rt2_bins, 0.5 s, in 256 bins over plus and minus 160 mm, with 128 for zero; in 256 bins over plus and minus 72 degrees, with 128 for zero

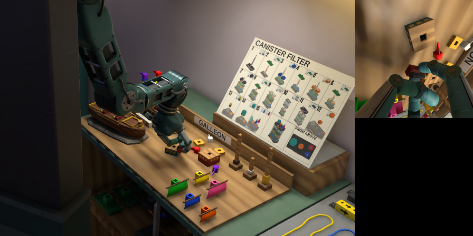R 472 -116 862, 28 -31 -91, 60 -68 42, 27, tips 0 29 107, 16 9 150, -15 9 150. Base. Camera -795 -590 1705, 82 32 -48, 39 -92 6

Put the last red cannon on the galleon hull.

0 160 215 168 128 129 151 234 128 128 128 128 128 128 128 128 128 128 128 128
